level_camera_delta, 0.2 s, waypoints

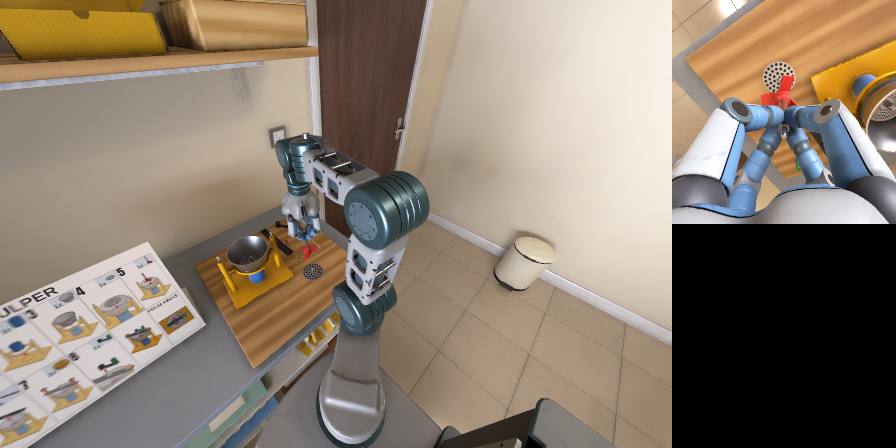R -96 479 503, 0 100 1, -86 -1 52, 6, tips 0 -13 156, 12 0 157, 0 12 157, -13 0 157. Base. Camera 701, 0 66 75, 100 0 0

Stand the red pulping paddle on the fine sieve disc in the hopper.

R363416474499488500494t500513493i478500487m500478487r521500487 B500500500
